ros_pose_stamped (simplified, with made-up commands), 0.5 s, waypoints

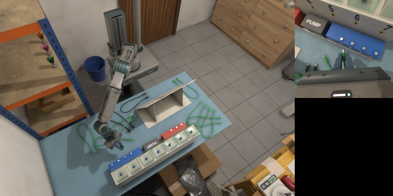R 636 -382 101, 44 24 -86, 48 -88 0, 11. Base. Camera 1020 -444 1266, -45 29 -84, 52 85 2
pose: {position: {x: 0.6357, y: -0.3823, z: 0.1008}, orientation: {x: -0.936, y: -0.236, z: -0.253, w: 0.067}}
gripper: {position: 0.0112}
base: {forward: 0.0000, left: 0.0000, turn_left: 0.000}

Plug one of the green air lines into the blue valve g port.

pose: {position: {x: 0.6182, y: -0.4657, z: 0.0823}, orientation: {x: -0.973, y: -0.013, z: -0.229, w: 0.006}}
gripper: {position: 0.0000}
